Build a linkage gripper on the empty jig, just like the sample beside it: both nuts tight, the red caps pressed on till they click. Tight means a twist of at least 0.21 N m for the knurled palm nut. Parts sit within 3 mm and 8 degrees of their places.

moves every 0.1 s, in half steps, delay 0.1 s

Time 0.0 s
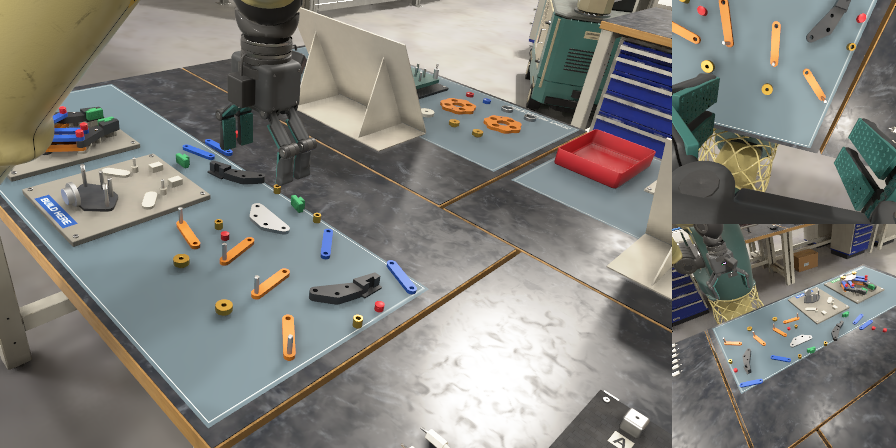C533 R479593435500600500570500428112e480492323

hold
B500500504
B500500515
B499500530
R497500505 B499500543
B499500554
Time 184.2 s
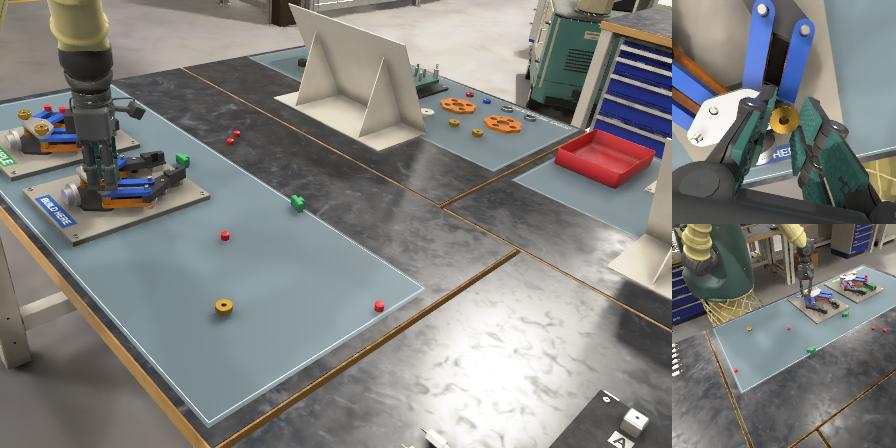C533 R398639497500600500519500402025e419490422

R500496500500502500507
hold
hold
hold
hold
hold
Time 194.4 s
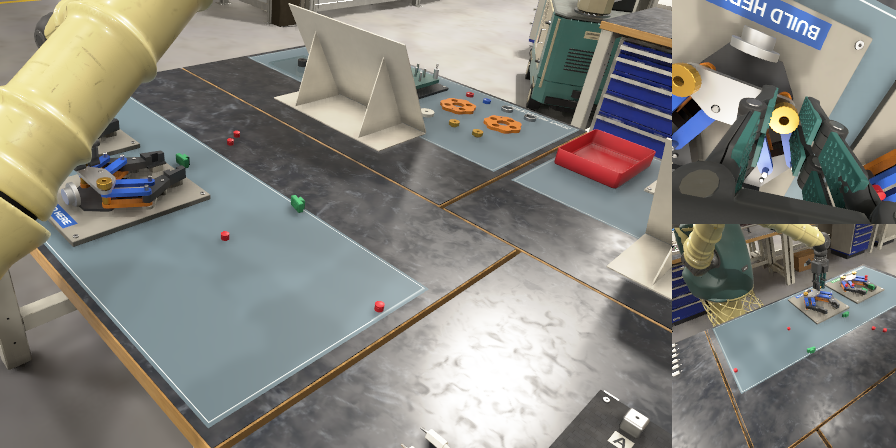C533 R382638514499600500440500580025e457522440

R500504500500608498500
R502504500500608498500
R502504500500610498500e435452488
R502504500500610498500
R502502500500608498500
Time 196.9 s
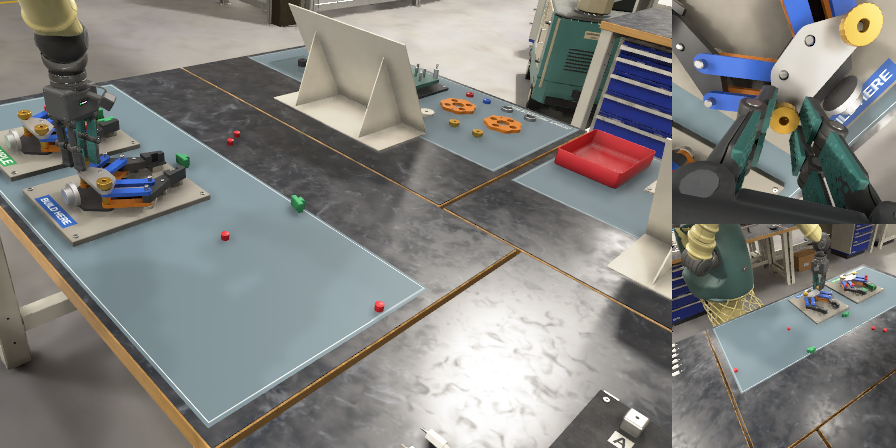C533 R382639514500600500457500410025e396496430

R500502500500488498508
R498502500500450500500
R498500498500412500500e575506510
R502500498500396500500
R500500500498392500500
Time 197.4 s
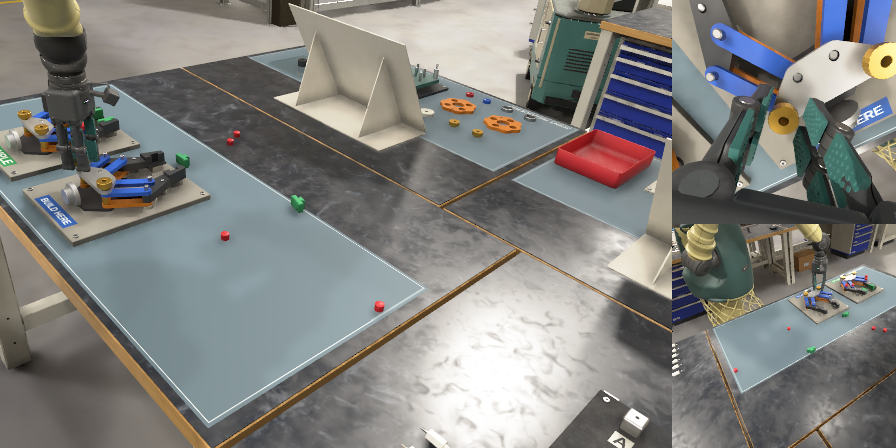C533 R382639513500600500512500401033e408497432

R498500500498392500500e588522516
R498500500500394500500
R500502500500394500500e585530515
R500500500498394500500
R500500500498394500500
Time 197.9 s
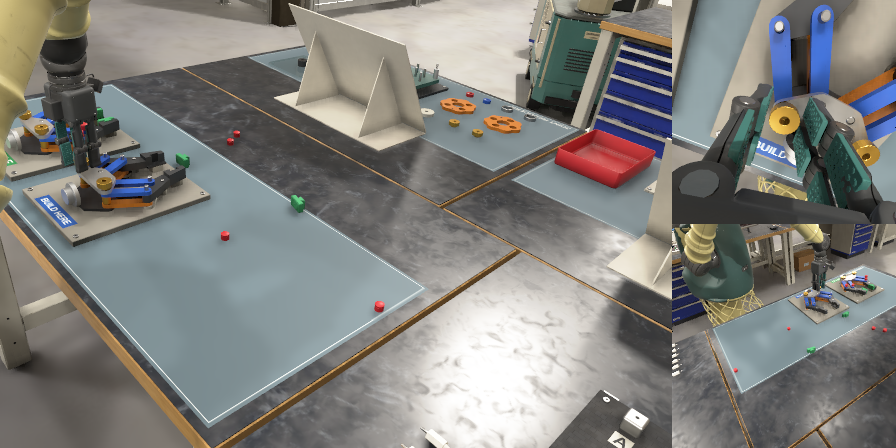C533 R382639514500600500592500460033e431505436

R498502500500394500500e575542512
R498500498500394500500
R500500500498394500500
R498500500498394500500e565548514
R498502500498394502500
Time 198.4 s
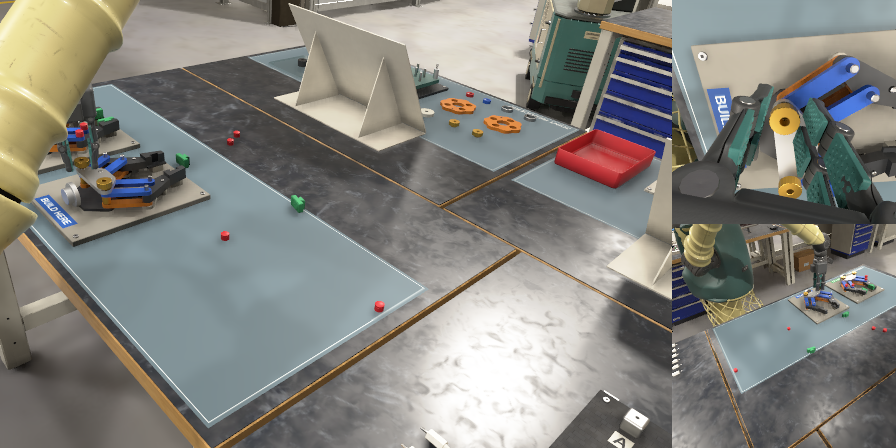C533 R382639514501600500587499549033e446514439

R500502500498394502500
R500500500500394500500e546548509
R498500498500394500500
R498502498500394500500e540548510
R498500500500392500500
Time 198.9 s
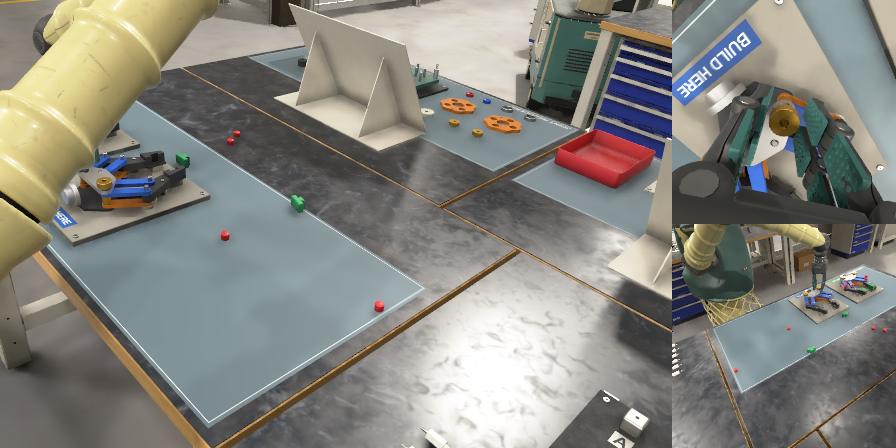C533 R382639514500600500494500600033e463530442

R500500500500392500500e534546509
R498500500498394500500
R500502500498394500500e525540506
R498502500500396500500
R498500498500398500500e523538504
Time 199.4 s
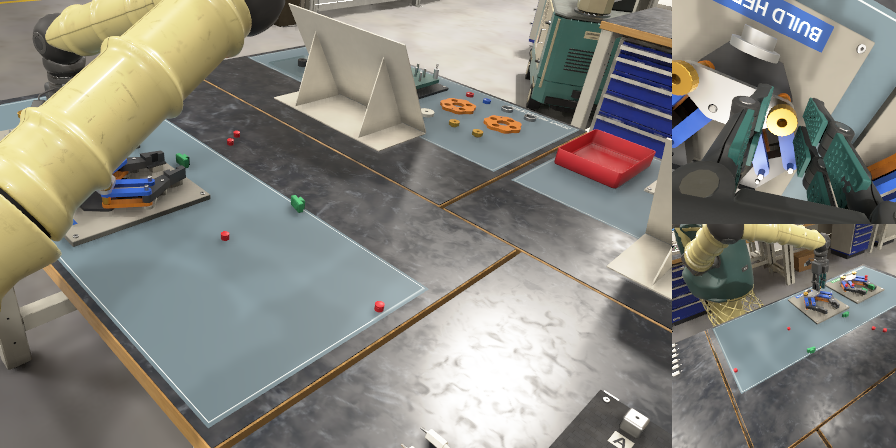C533 R382639514501600500412500547033e470541444

R500498498500398500500
R500500500498400500467e519534505
R498502500498432500500
R496502499500474502500
R496502499500528502500
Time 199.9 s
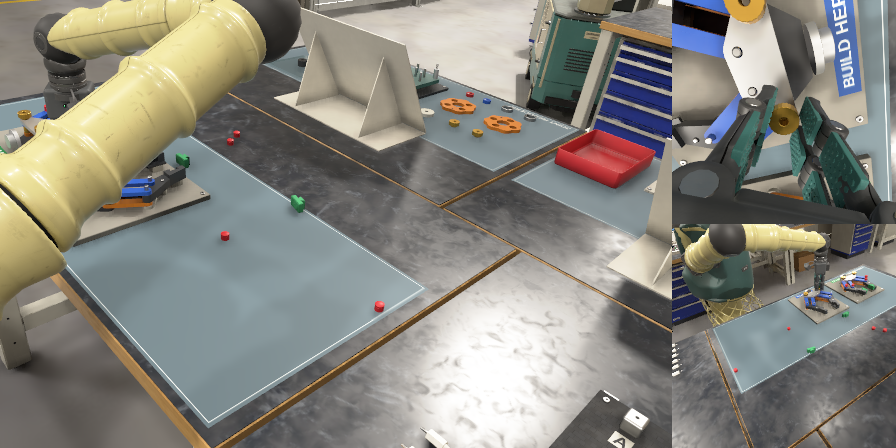C533 R382639514501600500402501480025e474548445

R496502499500576500500e488478498
R496502499500600500500
R496502499500606500500e481466495
R496502499500606500500
R496502499500604500500e477464496
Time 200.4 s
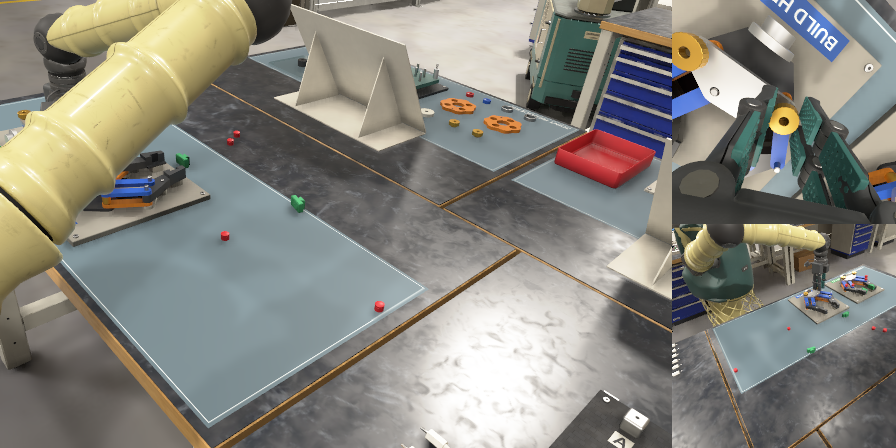C533 R382639514500600500420500560025e470539444

R496502499500606500500
R496500499500610500500e470458493
R496500499502610500500
R496500499502610500500e464456492
R496500499500612500500
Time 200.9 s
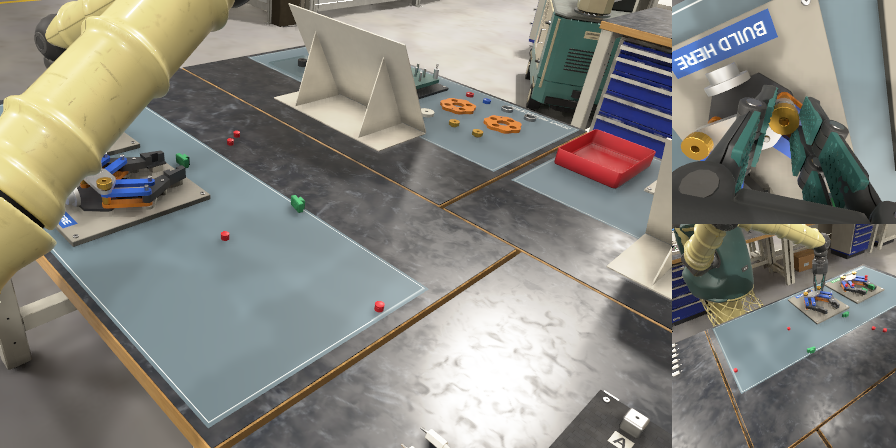C533 R382639514500600500509500600025e462528442

R496500499500612500500e456452493
R496500499500610498500
R496500499500610500500e446452490
R496500499502612500500
R498500500502612498500e435452488
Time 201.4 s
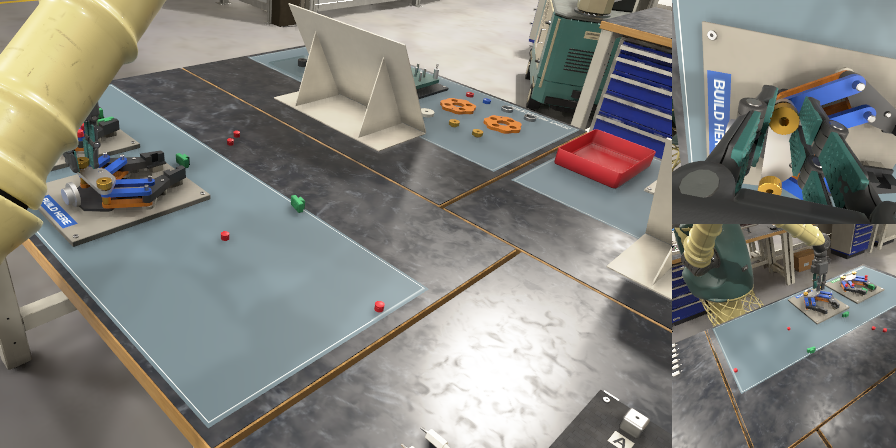C533 R382639514500600500585500552025e452518440

R498500500500610498500
R498500500500610500500
R498498500502612498500e421456486
R498498500502610498500
R498498500502610498500
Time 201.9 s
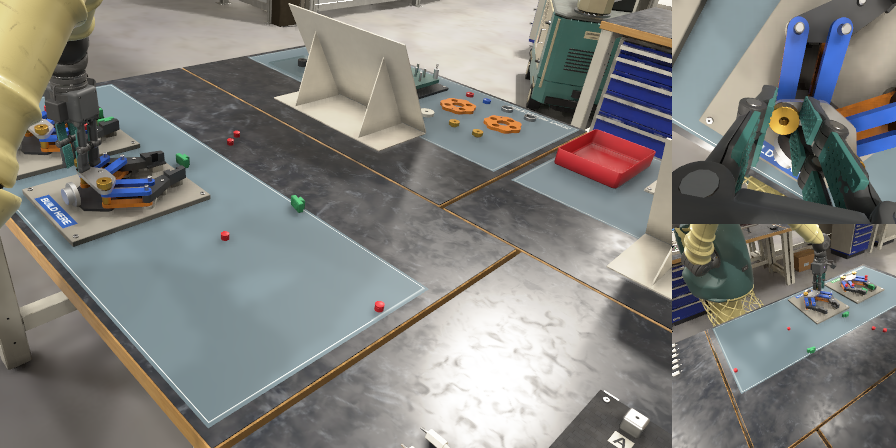C533 R382639514500600500588500452025e434506436

R500498500500610498500
R500498500500608498500e415474485
R500498500502608498500
R500496500502608498500e411482486
R500496500500608498500
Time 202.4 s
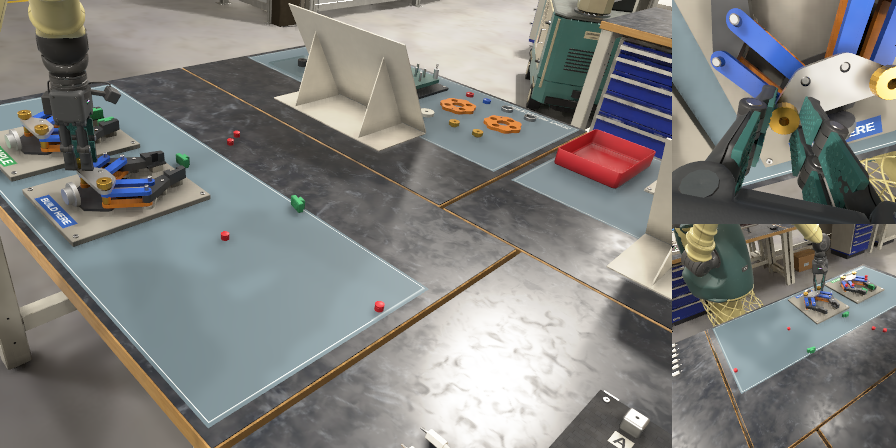C533 R382639514499600500492500400025e406497432

R502496500500582498500
R502496500502538498500
hold
hold
R500494500500498498510
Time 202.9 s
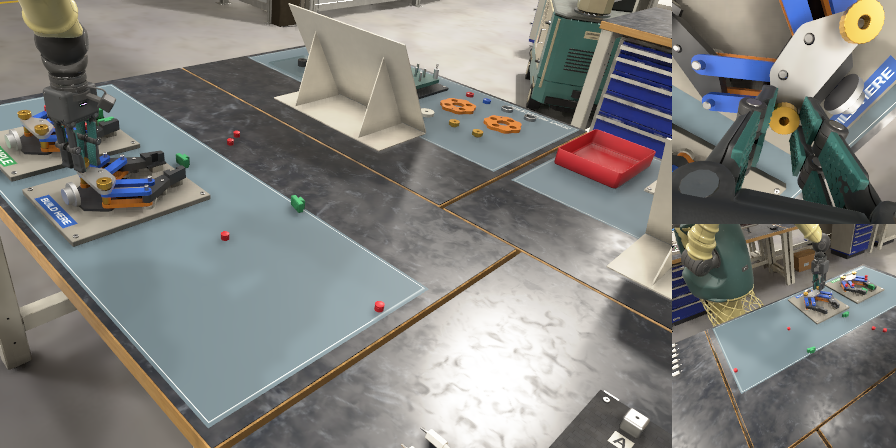C533 R382639514499600500456500410025e397496431

R500492500500488498508
R500494498500450500500
R500500498500412500500e575506510
R500504500500396500500
R500502500498392500500
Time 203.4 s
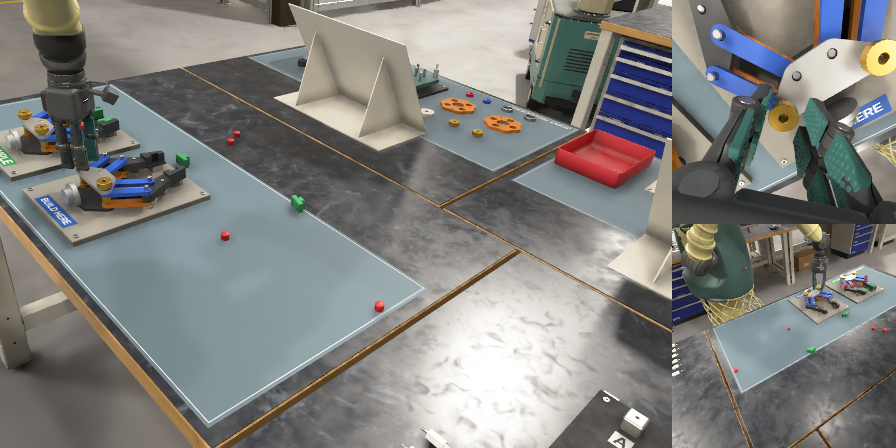C533 R382638514500600500511500401033e409497432

R498500500498392500500e590524516
R498500500500394500500
R500502500500394502500e585532515
R498500500498394500500
R498500500498394500500e579540514
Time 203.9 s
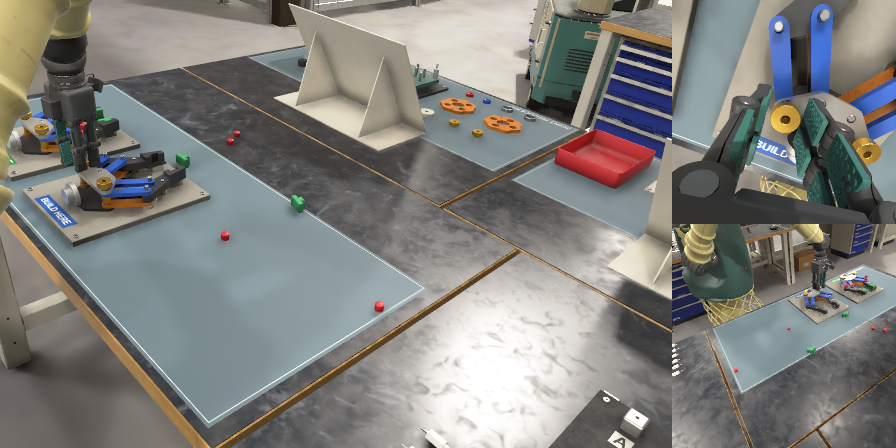C533 R382638514500600500591500459033e432505436

R498500500500394500500
R500500500500394502500e573546513
R500500498498394500500
R500502500498394500500e563550514
R498502500500392500500
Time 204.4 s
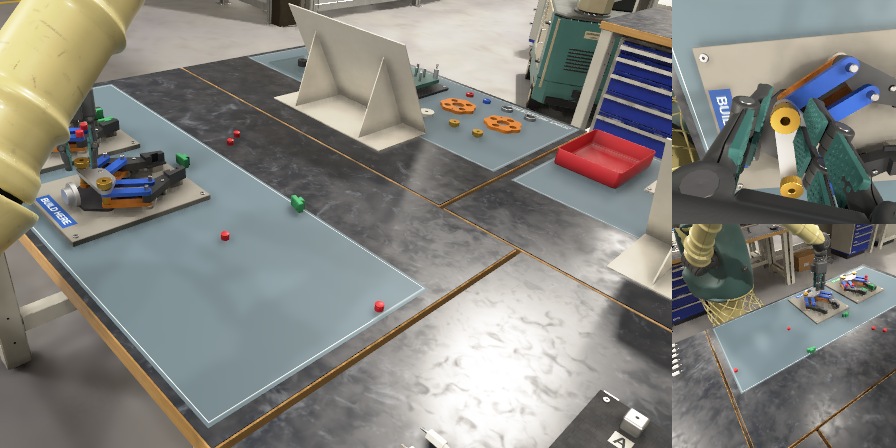C533 R382638514500600500583500556033e451518440

R500500500500392500500e552550510
R498500498498394500500
R498500498498394500500e542548510
R498500500500394500500
R498502500500392502500e536546508
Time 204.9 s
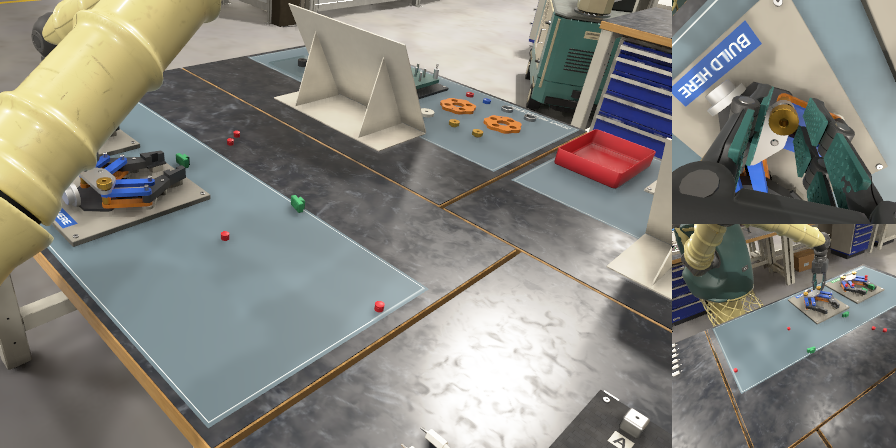C533 R382638514501600500494500600033e463530442

R498500498498392502500
R500500500500394500500e530544507
R500500500500394500500
R498502498500396500500e520540509
R498500500500396500500
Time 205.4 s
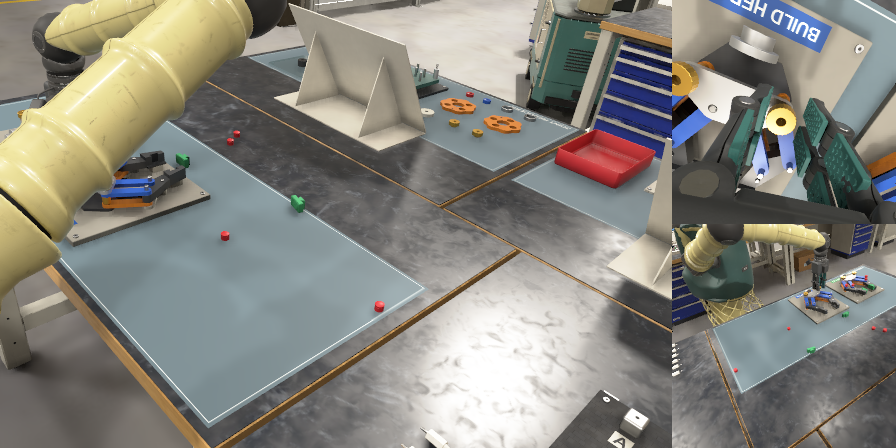C533 R381638514500600500412500547033e471542444

R500500500500396500500e519536505
R500500500498400500467
R500502500498432500500
hold
R494500499500528500500e498498500
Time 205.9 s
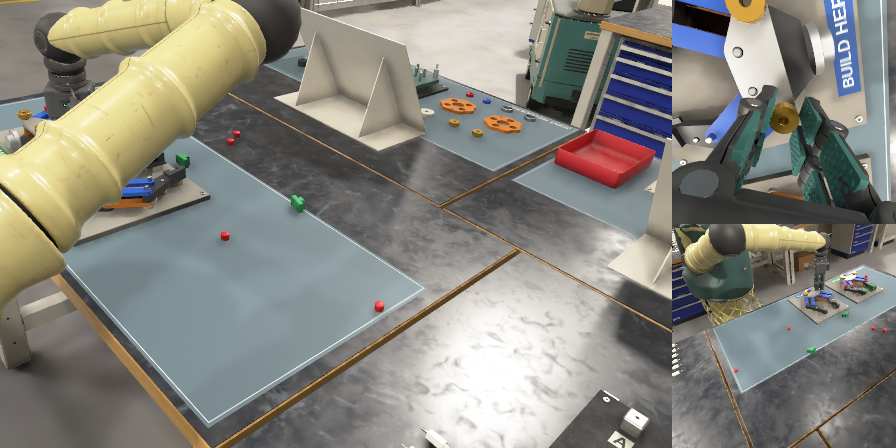C533 R382638514501600500402501479025e474548445

R494500499502576502500
R494500499502600502500e485470496
R494500499500606500500
R494500499500606500500e479466495
R494500499500606500500
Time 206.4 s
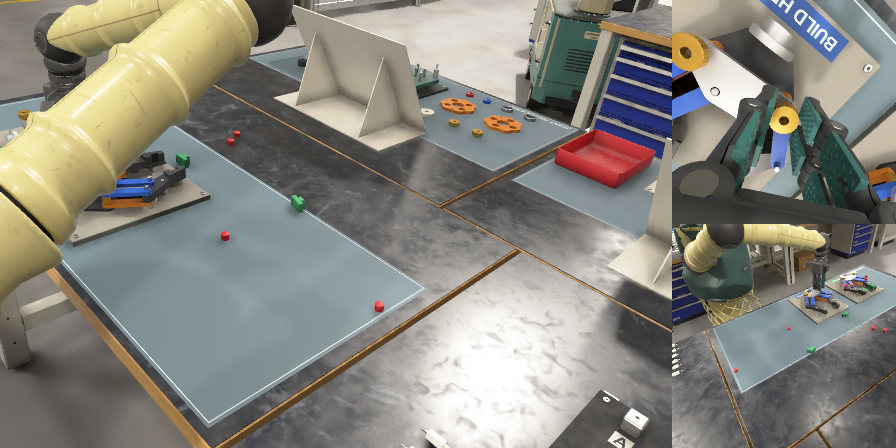C533 R382638514500600500420500560025e471540444

R494500499500606500500e473462496
R494500499502608500500
R494500499502610500500e467456493
R494500499500612500500
R494500499500612500500e462454492
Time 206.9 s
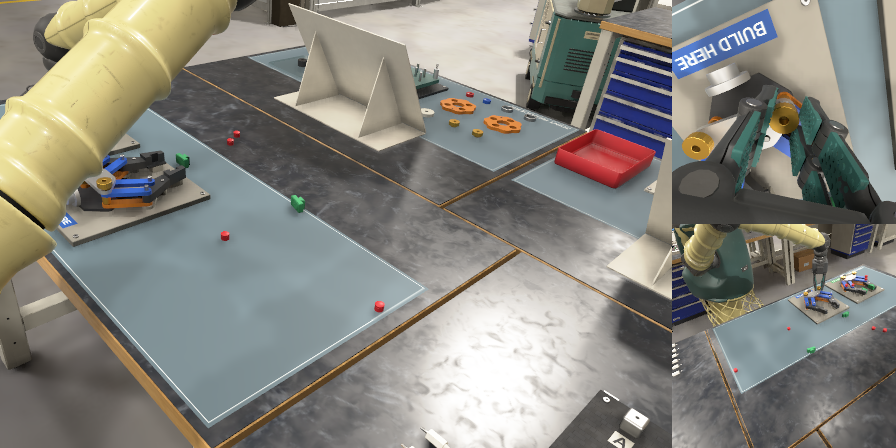C533 R382638514500600500510500600025e462529442

R494500499500610500500
R496500499500610500500e454452491
R496500499502612500500
R496500499502612500500e444452489
R496500499500610498500
